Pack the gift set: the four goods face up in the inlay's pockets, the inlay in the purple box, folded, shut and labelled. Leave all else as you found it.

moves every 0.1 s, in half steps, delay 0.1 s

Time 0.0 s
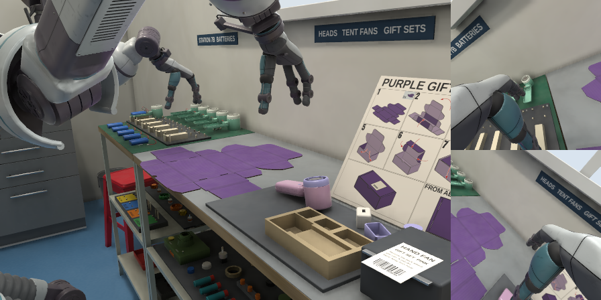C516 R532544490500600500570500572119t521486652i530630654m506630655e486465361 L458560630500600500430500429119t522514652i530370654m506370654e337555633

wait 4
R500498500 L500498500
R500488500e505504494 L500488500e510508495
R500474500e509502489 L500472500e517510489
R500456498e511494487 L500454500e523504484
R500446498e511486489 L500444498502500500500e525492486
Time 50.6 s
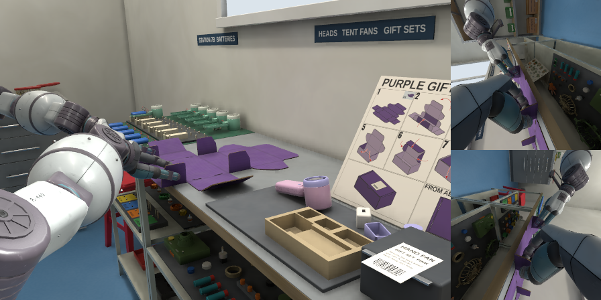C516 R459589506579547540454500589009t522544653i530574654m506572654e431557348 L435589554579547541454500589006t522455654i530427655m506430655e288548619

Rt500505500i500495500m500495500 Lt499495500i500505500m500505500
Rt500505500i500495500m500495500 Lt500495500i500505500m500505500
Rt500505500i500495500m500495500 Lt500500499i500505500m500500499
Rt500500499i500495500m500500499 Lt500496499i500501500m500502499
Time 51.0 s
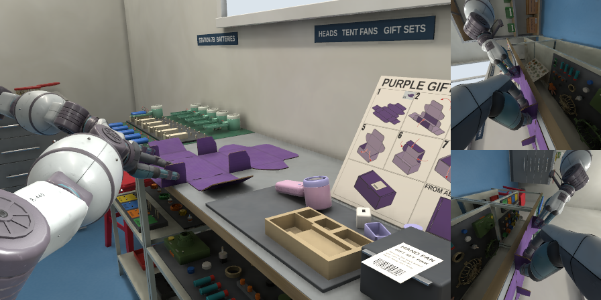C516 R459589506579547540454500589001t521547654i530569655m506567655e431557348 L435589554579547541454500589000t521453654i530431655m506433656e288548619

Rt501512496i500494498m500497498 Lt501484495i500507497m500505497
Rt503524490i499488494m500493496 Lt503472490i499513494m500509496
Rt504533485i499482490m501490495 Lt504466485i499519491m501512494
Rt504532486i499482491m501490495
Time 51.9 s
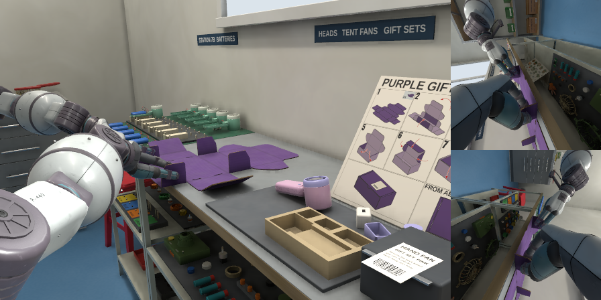C516 R459589506579547540454500589000t521549653i528566654m506567654e431557347 L435589554578547540454500589000t521450653i529433654m506433655e288548619

R515482513481500536500 L519482506481500536500
R515486513481500538500 L519486506479500538500
R515482513481500538500 L518484504479500538500
R515484513481500538500 L520484504479500536500
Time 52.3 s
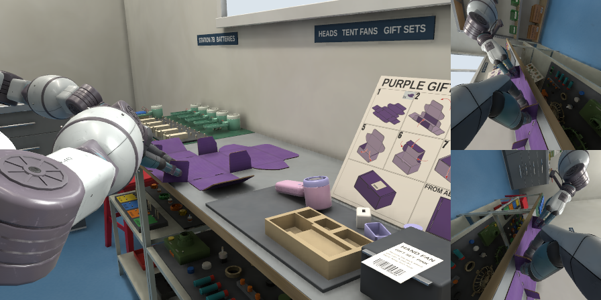C516 R461587507566568533454500589000t521549653i528566653m506567654e441548353 L437586555565568534454500589000t521450653i529433654m506433655e297537624

R517486515481500538500 L523486506479500536500
R519488516481500538500 L523490508479500538500e561462509
R521490516481502540500 L525490508479500538500
R521490516481502540500 L525490508479500538500
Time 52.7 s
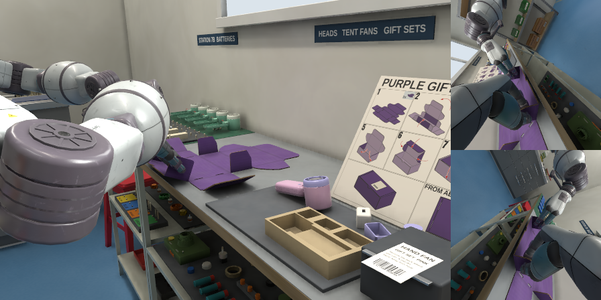C516 R464585510544587522454500589000t521549653i528566653m506567654e451540363 L441584556543587523454499589000t521451654i529434654m506433655e311528626

R521492514481500538500 L525492508479500536500
R521494516481500538500 L525494510479500536500
R521498516481500538500e529490558 L525498510481498538500
R521500516481502538500 L525500510481498538500
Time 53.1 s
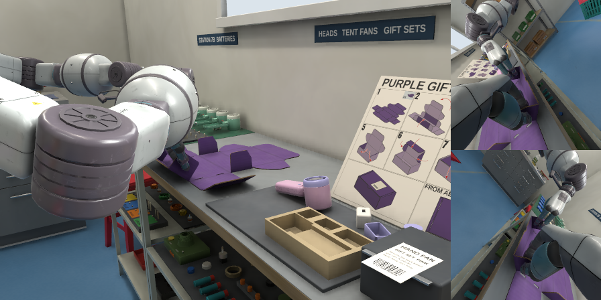C516 R468584511521597511454500589000t521549653i528565653m506567654e457538373 L444583558521597511455500589000t521451654i529434654m506433655e323527625

R523502514481502538500 L525500510479500538500
R523504516481500538500 L525502512479500536500e567500484
R523508516479500538500 L527506512481498536500
R523512516479500536500 L525510510481498536500
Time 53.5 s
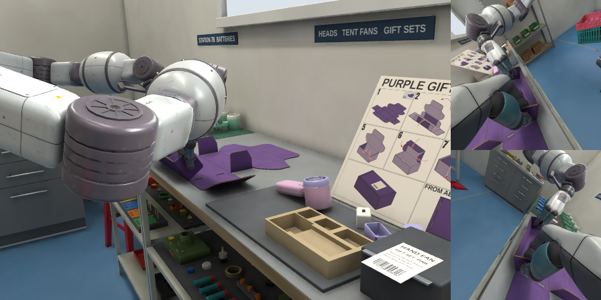C516 R471584513496600498454500589000t520549653i528565653m506567654e461538384 L448584560496600498455500589000t521451654i529434654m506433655e336527622

R523514516481502536500 L525512510481498538500
R523518514481502536500 L525516510481500538500
R523522514481502538500i501484493m500488495 L525520510481500538500
R521524514481500534500e508506570 L523520510483500534500
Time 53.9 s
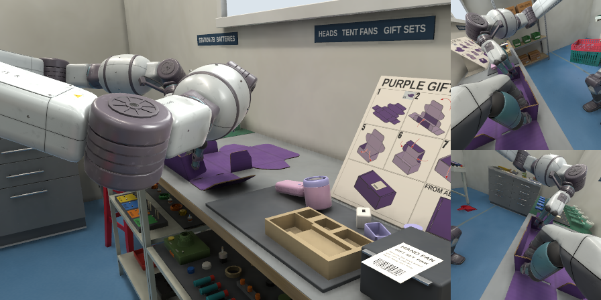C516 R474585515475596488454500589000t521549653i528565653m506568654e463539394 L451585561475596487455500589000t521451654i529434654m506432655e346529618

R513520511486500523500 L517516507488498523500
hold
L500506498
hold
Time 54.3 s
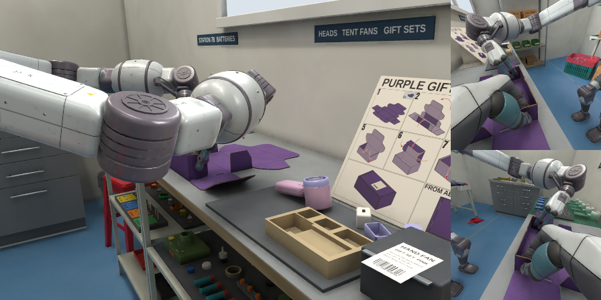C516 R476586516462591481454500589000t520549653i528565653m505568655e464540404 L453586562462590480454500589000t521450654i529434654m506432655e355531613

hold
Rt502518494i501491497m501493497 Lt503481493i500509496m500508496
Rt500502500i500499500m500499500 Lt500498500i500501500m500501500
Rt500499500i500501500m500501500 Lt500501500i500499500m500499500
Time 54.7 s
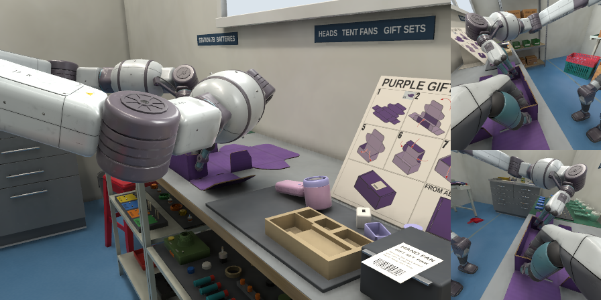C516 R476586516462591481454500589000t520548653i528566653m506568655e464540404 L453586562462591480454500589000t521451654i529434654m506432655e355531613

hold
Rt500500499i500501500m500501500 Lt500500499i500499500m500499500
Ri500501500m500501500 Li500499500m500499500
Rt500497500i499505500m500505500 Lt500503500i500495500m500495500
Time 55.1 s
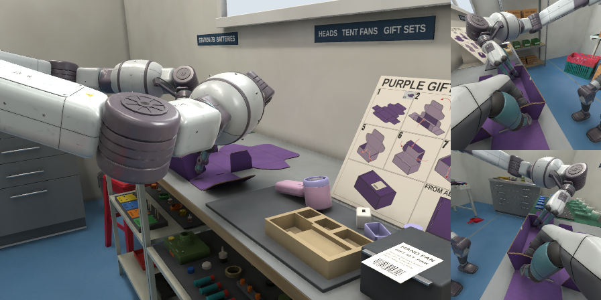C516 R476587516462591481454500589002t520546653i528567654m505569655e464540404 L453587562462591480454500589002t521453654i529432654m506430656e355531613

Rt501492500i500511500m500509500 Lt500509499i500490500m500493499
Rt501489500i501513501m500509500 Lt501512499i500486500m500491499
Rt501493500i502508501 Lt501508500i500491501
Li500497501
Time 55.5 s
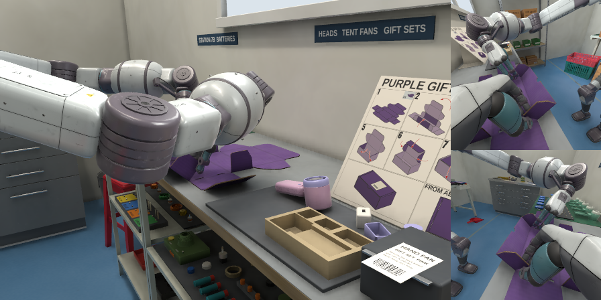C516 R476587516463591481454500589020t521538653i528578654m505578655e464540404 L453587562462591480454500589020t521462653i529421654m506423655e355531613

hold
Ri501499500 Lt500499500i500502500
hold
hold
R531492511502500498500t500498500i500502500m501502499 L526494518502500498500t500502500i500498500m500498500e521486492
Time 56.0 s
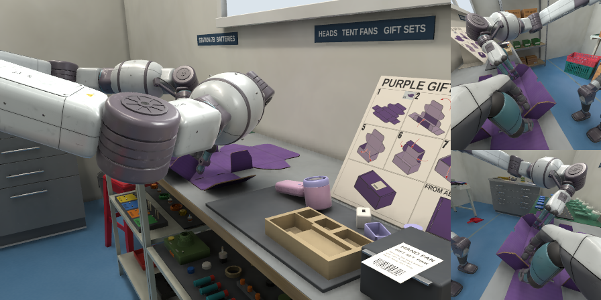C516 R476587516462591481454500589023t521536653i530579654m505579655e464540404 L453587562462591480454500589023t521463653i529421655m506420655e355531613

R562486523503500494500 L553486538504500496500e543480482
R579482532503500494500 L570482548503500494500e556478475
R575490528501500494500m500501500 L568490545503500494500
R565492529502500496500 L561494537
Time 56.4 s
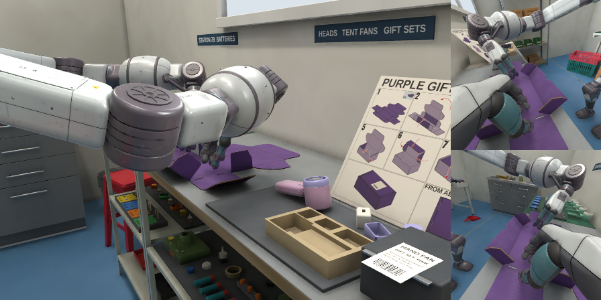C516 R490584521465592483454500589026t521534653i530581654m506581654e466536414 L465584570466592482454500589027t521465653i529419655m506418655e364528609

R554498528502500496500 L553498530
R546506526 L548504524
R546506526 L548506522
R544508526 L548508522
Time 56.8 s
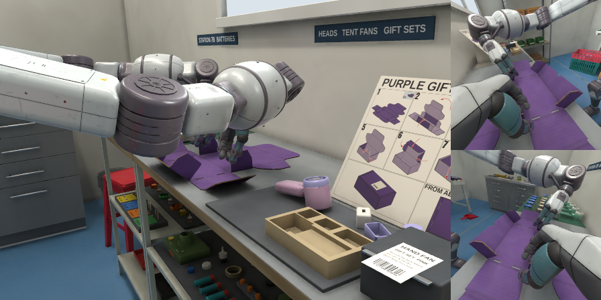C516 R500585526466593483454500589026t521535653i530581654m506581654e466534426 L475584575466592482454500589027t521466653i529419655m506418655e375527601

R542506527 L544508520
R527504516 L529504512
L510502503
R500500500
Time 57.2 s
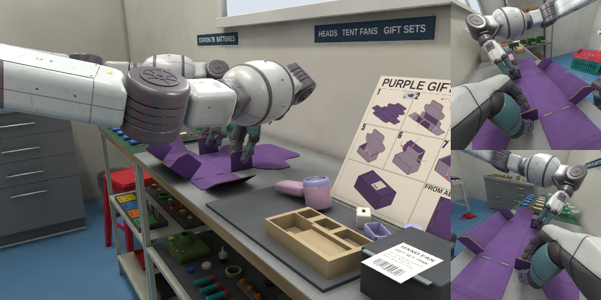C516 R506586530466593483454500589026t521535653i530581654m506581654e466532434 L482586578466592482454500589027t521466653i529419655m506418655e382526595

R498498500
hold
hold
hold
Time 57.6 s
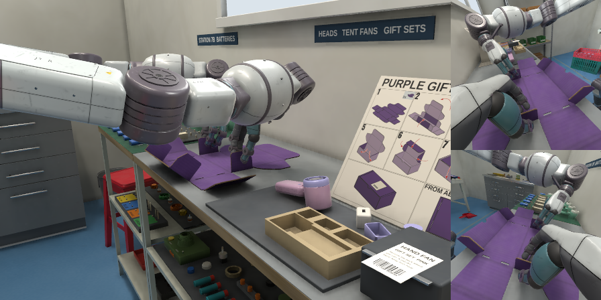C516 R506586530467593483454500589026t521535653i530581654m506581654e466532434 L481586578466593483454500589027t521466653i529419655m506418655e382526595

hold
hold
R506500503t500504500i500497500m500497500 L504500504t500495500i500504500m500504500
R511500507t500505500i500495500m500496500 L509500507t500494500i500506500m500505500
R509500507500498500500t500505500m500496500 L508500505t500494500m500505500
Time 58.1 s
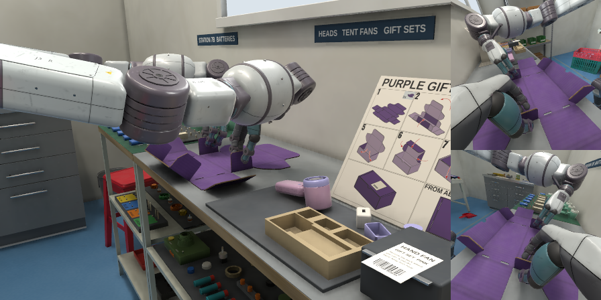C516 R507586530467593483454500589021t521537653i530579655m506579654e466532436 L482585578466593483454500589020t521462653i529422655m506421655e383526594

R504500504t500504500i500495500m500496500 Lt500495500i500506500m500505500
Rt500504500i500495500m500496500 Lt500495500i500506500m500505500
Rt500504500i500495500m500496500 L500500502t500495500i500506500m500505500
Rt500504500i500495500m500496500 Lt500495500i500506500m500505500
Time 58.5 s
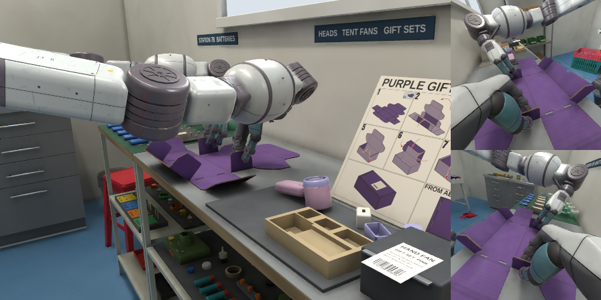C516 R507586531467593483454500589012t522541653i530573655m506575654e466531437 L482585579466593483454500589009t522457654i529428655m506427655e384526594

Rt500504500i500495500m500496500 Lt500495500i500506500m500505500
Rt500504500i500495500m500496500 Lt500495500i500506500m500505500
Rt500504500i500494500m500496500 Lt500500499i500502500m500505500
Rt500504500m500496500 Lt501489496i500509496m500503498
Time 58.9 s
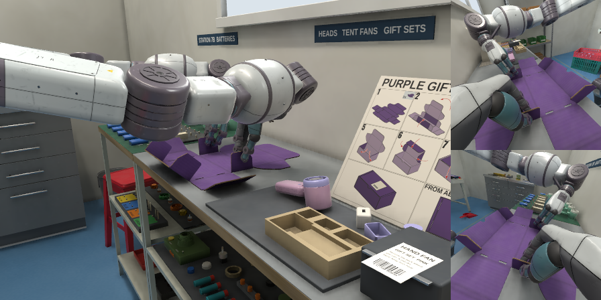C516 R507586531467593483454500589003t522546653i530568655m506570654e466531437 L483585579466593483454500589000t522453654i529433656m506432655e384526593

Rt500499500i500499499m500495500 Lt502477491i500515493m500506496
Rt500506498i500495498m500499499 Lt504467486i499520490m500508495
Rt502518493i499488495m500496497
Rt503530488i499481492m500494496 Li500521491
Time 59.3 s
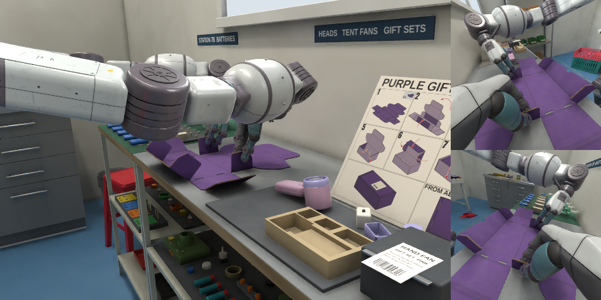C516 R507586531467593483454500589000t521547653i530565655m506567654e466531437 L483586579466593483454500589000t520451653i525434654m505433654e384526593

Rt504532487i499479491m500492496
hold
R496498498503500494500t504530487m501492496e506498473 L498498498503500494500e478492522
R490496495510500481500i501478490e510504431 L489494493510500479500
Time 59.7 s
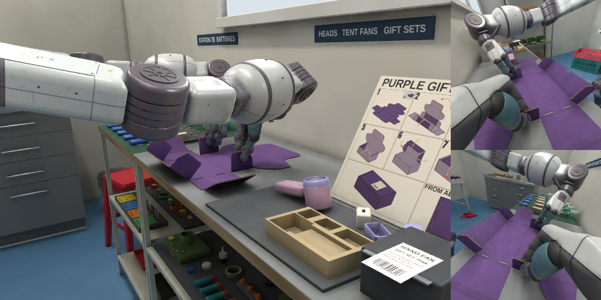C516 R507586531468593483454500589000t521549653i528566655m505567654e466531436 L483586579467593483454500589000t520451653i525434654m505433654e383525594

R481492492517500468500i501478490 L481490488517500468500
R475490490519500462500 L477488484519500462500
R473492490521500462500 L476490482519500462500
R475496488521500464500 L477494484519500462500
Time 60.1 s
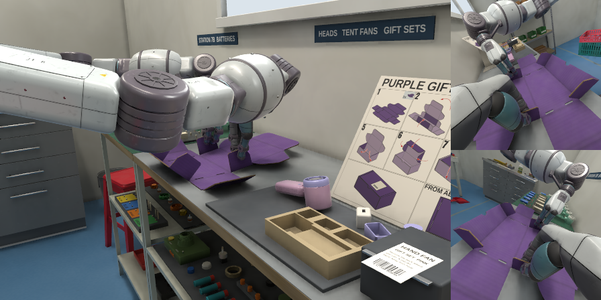C516 R504584530491599494454501589000t521549653i529565655m506567653e467533416 L480584577490599495454499589000t520451653i525434654m505433654e366525608

R475496488521500464500 L479494484519500462500
R473498488521500462500e491508410 L477496484519500462500
R471500488521498462500e487508415 L477498484519500462500
R473504488521498462500e485508421 L475500484519500462500
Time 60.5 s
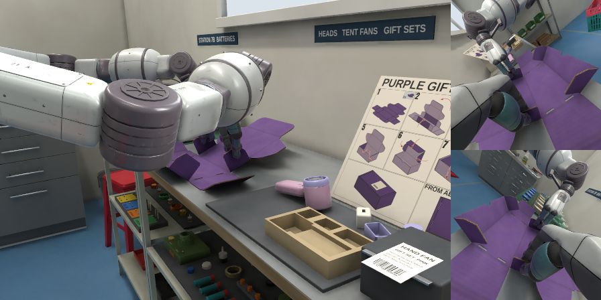C516 R501582529513599506455501589000t521549653i529565655m506567653e466535403 L477582575512599507454499589000t520451653i525434655m505434654e354525615

R473508488521498464500 L475504484519500462500
R475510486521500464500 L475506486519502462500i504522490e426506524
R475512486521498464500 L477510486519502462500e429508520
R477516486519498462500 L477512486519502462500e433512516
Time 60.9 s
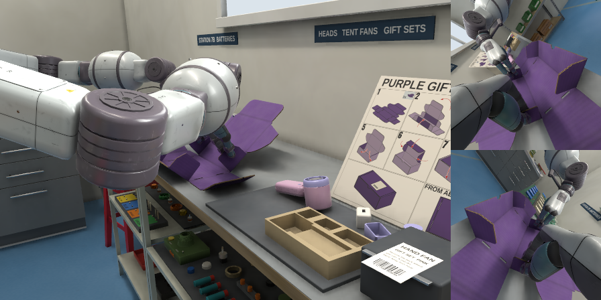C516 R497581527537591519455500589000t521549653i529565655m506567653e462536388 L473582573536591520453499588000t520451653i525434654m505434654e339526621

R477518488519498462500 L479516486519502462500e437518511
R477522488519500462500 L479518488521500462500
R483520491517500468500 L483516491517500468500
R492518495 L492514495
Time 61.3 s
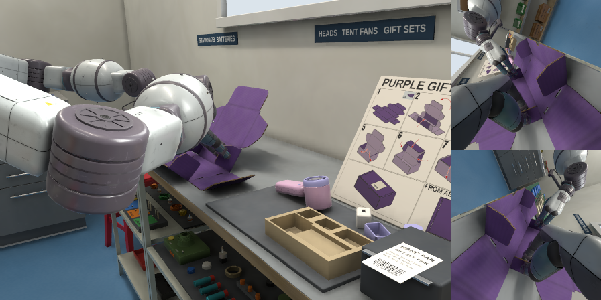C516 R492582525560574531455500589000t521549653i529565655m506566653e456542374 L469583570560574532453500588000t519451653i525434654m505434654e324530624

R502514500503498494500
hold
R504512502
Rt504527488i500480491m500494497 L502508502t505472488i504521490m501506496
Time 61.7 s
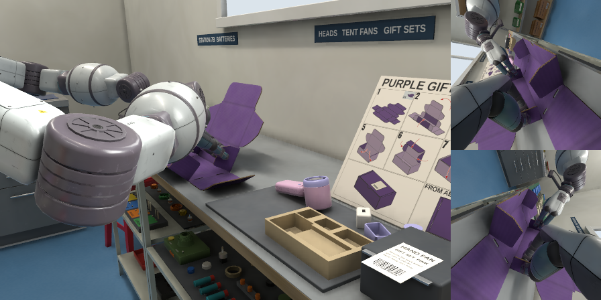C516 R492582524562571533454499589000t521549653i529565655m506566653e455542373 L469583570561572532453500588000t519451653i525434654m505434654e323531624

R498516498498500502500t503524490i500482492m500495497 L498514500500502502500t504476490i504519491m501505497
R492524495496500504500t503521491i498484493m500496498 L492520497498502504500t504478492i504518493
R485530491493500509500t502520493i494485494m500497499 L485526493495500508500t503480493i502516494m500504498
R485532493491498513500t503519493i496486494 L485530491493500513500t503482494i499514495
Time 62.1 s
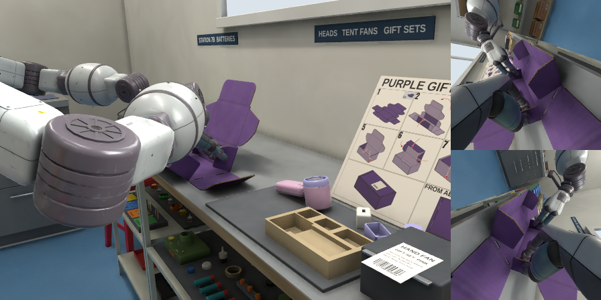C516 R490584523560573531454500589000t520549652i530566655m506567653e455543373 L467584569560573531454500589000t520451653i531433655m506434653e322531624

R490534495491498515500t505517494m500497499 L488534495491500517500t504483494m500503499
R494532497491500517500t505516495 L492534497492500519500
R498528496493500513500 L496528498493500515500t504484494m500502499
Rt503516495
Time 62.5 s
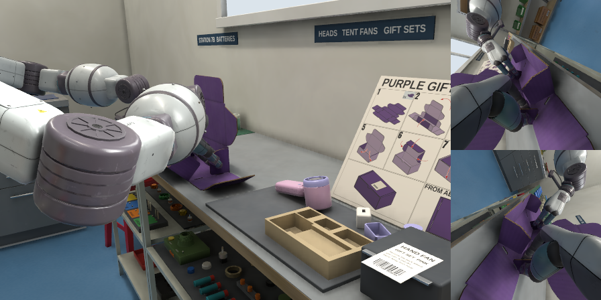C516 R487588522554579528454499589000t521549653i529566655m506567653e455542373 L464587568554579528454500589000t520451653i529433655m506434653e323531624

hold
R502514502i500486494m500498499 Lt504484495m500501500
hold
Rt503515495 Lt502491497i500508497
Lt500499500i500501500m500500499
Lt500501500i500499500
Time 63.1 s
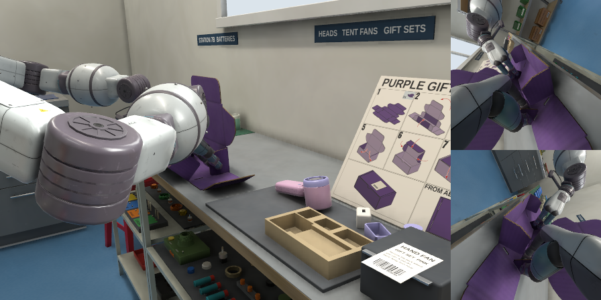C516 R487588522553580528454499589000t521548653i530566655m505566653e455542373 L464588568553580527454501589000t520452653i529432655m505433654e323530624

Li500499500m500499500
Lt500500499m500499500
Lt500500499i500499499m500498500
Lt500504499i500495499m500495500
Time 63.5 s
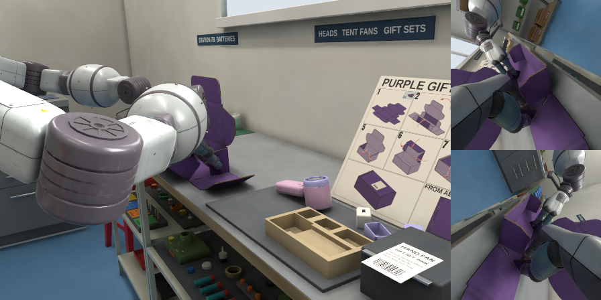C516 R487588522553580528454499589000t521548653i530566655m505566653e455542373 L464589568552581527454500589002t520453653i529431656m505432653e324531624

Lt501509500i500488499m500491501
Lt501512500i500487499m500489501
Lt501508501i500492500m500492501
Li500498500
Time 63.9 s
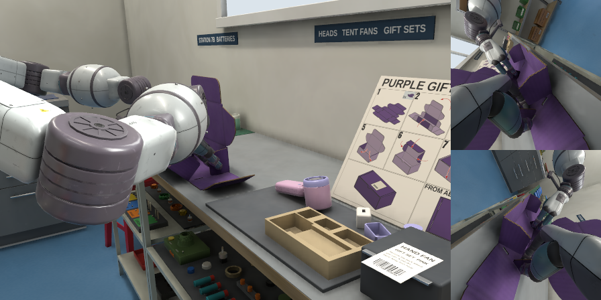C516 R487588522553580528454499589000t521548653i530566655m505566653e455542373 L464589568552581527454500589022t520463652i529419654m505423654e324531624

Rm501499500 Lt501500501
hold
Li500501500
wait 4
L504504502
hold
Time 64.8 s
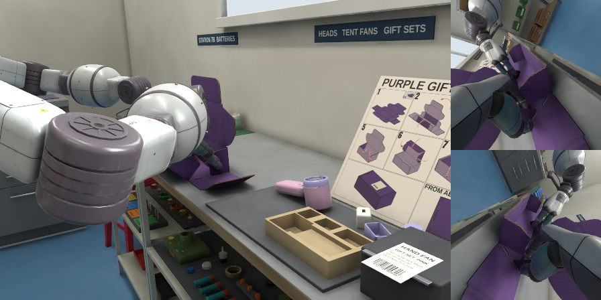C516 R487588522553580528454499589000t521548653i530566655m506567654e455542373 L464589568552581527454500589024t521464653i529420654m505420654e324531624

hold
hold
L496458502491490509500
L492418505479482516500
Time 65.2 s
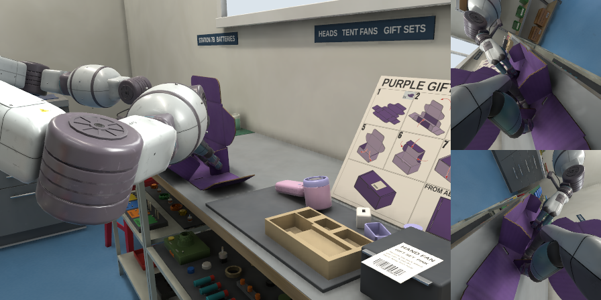C516 R487588522553580528454499589000t521548653i530566655m506567654e455542373 L464588568550582527452501588024t521464653i529420654m505420654e324530624

L491398507473478518500e499454512
L489420509471478516500e495462510
L491446517469476515500
L490474521467476511500
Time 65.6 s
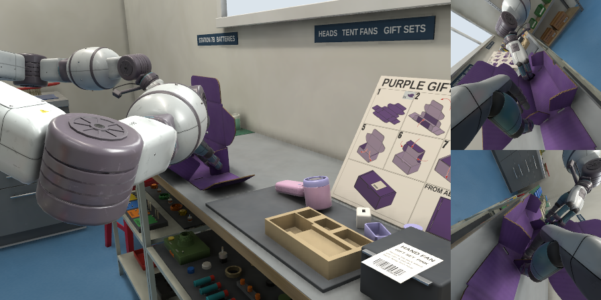C516 R487588522553580528454499589000t521548653i530566655m506567654e455542373 L461572569538591518440509580024t521464653i529420654m505420654e324524626

L490492523467478509500
L488500523466478507500
L488500525466478507500
L486504523467478509500
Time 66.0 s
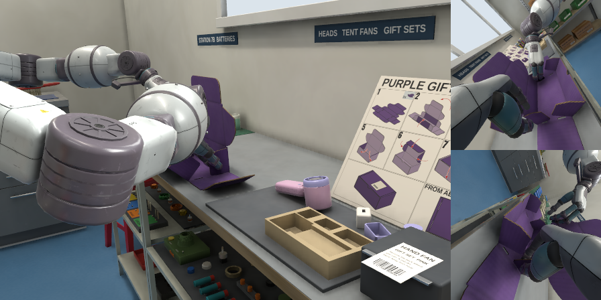C516 R487588522553580528454499589000t521548653i530566655m506567654e455542373 L459570572530595502427522565024t521464653i529420654m505420654e319524626

L488500525466478507500
L488502523466478507500
Rt504515495 L488504523466476507500
L488502523468476507500
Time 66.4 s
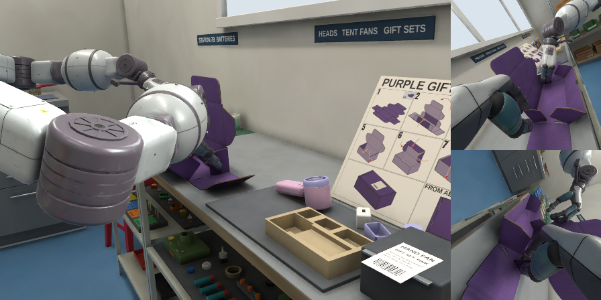C516 R487588522553580528454499589000t521548653i530566655m506567654e455542373 L455569577526595482416531544024t521464653i529420654m505420654e311526627

L486504523468478507500
L486502525466478507500e468498501
L486504525467478509500m501499501
L488502523467478509500
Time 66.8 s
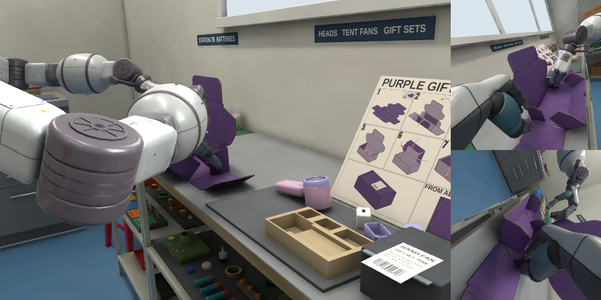C516 R487588522553580528454499589000t522548653i530566655m506567654e455542373 L452569581525590465409534523024t521464653i529420654m506420654e304526627

L486504521466478507500
L486504523466476507500
L486504523466476507500
L486506523466478507500m499500499
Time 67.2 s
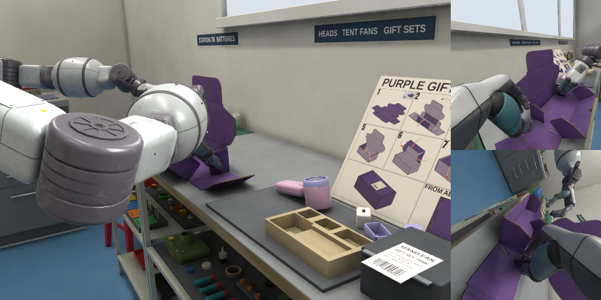C516 R487588522553580528454499589000t522548653i530566655m506567654e455542373 L450569584526583451405532503024t521464653i529420654m506419655e299527627

L486506521466478507500
L486504521466478507500
L484504521467478509500
L484504521466478507500
